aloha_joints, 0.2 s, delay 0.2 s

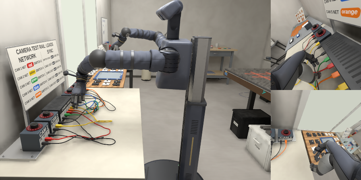R joints 133 71 -116 120 -108 87 -98, 495 -360 304, 4 6 -100, 82 -58 0, 33, tips 15 23 124, 24 71 125, 6 71 125, -10 40 66, -21 39 60. L joints 93 16 -113 73 -99 102 -23, 587 178 90, 7 1 -100, 17 -99 0, 23, tips 14 -28 125, 24 -66 126, 6 -66 125, -10 -40 66, -22 -39 59. Torso joints 681. Base. Camera 72 1193 544, 15 -94 -31, -99 -16 1
[1.620, 0.275, -1.978, 1.273, -1.723, 1.779, -0.397, 0.24, 0.014, -0.028, 0.125, 0.024, -0.066, 0.126, 0.006, -0.066, 0.125, -0.010, -0.040, 0.066, -0.022, -0.039, 0.059, 2.315, 1.246, -2.033, 2.088, -1.882, 1.512, -1.711, 0.35, 0.015, 0.023, 0.124, 0.024, 0.071, 0.125, 0.006, 0.071, 0.125, -0.010, 0.040, 0.066, -0.021, 0.039, 0.060, 0.681, 0.000, 0.000, 0.000]

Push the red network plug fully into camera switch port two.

[1.565, 0.201, -1.993, 1.051, -1.752, 1.723, -0.525, 0.22, 0.015, -0.029, 0.125, 0.024, -0.065, 0.126, 0.006, -0.065, 0.125, -0.010, -0.040, 0.066, -0.021, -0.039, 0.059, 2.316, 1.248, -2.032, 2.090, -1.882, 1.514, -1.710, 0.34, 0.015, 0.023, 0.124, 0.024, 0.071, 0.125, 0.006, 0.071, 0.125, -0.010, 0.040, 0.066, -0.021, 0.039, 0.060, 0.681, 0.000, 0.000, 0.000]
